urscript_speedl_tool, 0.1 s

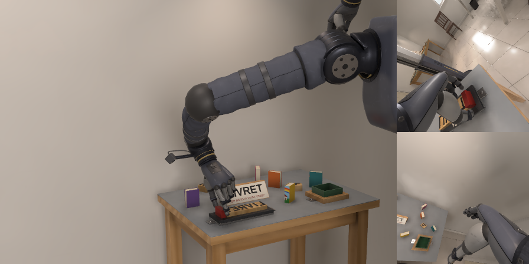R 435 38 1528, 0 100 0, -15 0 99, 96, tips 15 -12 123, 21 106 124, 4 106 125, -13 107 122, -28 104 102. L 53 498 1341, 20 98 9, -42 0 91, 37, tips 15 -11 125, 15 -82 126, 6 -44 71, -10 -40 63, -22 -40 57. Camera 1340, -1 20 98, 100 3 0

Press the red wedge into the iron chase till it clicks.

speedl(in_tool([0.000, 0.000, 0.000, 0.00, 0.00, 0.00]), a=5) # right
rq_move(0) # right
set_thumb([0.000, 0.000, 0.000]) # right
set_index([0.000, 0.000, 0.000]) # right
set_middle([0.000, 0.000, 0.000]) # right
set_ring([0.000, 0.000, 0.000]) # right
set_little([0.000, 0.000, 0.000]) # right
speedl(in_tool([-0.005, -0.004, -0.019, 0.00, 0.00, 0.00]), a=5) # left
rq_move(156) # left
set_thumb([-0.001, -0.013, 0.000]) # left
set_index([0.000, 0.000, 0.000]) # left
set_middle([0.000, 0.000, 0.000]) # left
set_ring([0.000, 0.000, 0.000]) # left
set_little([-0.001, 0.000, 0.011]) # left
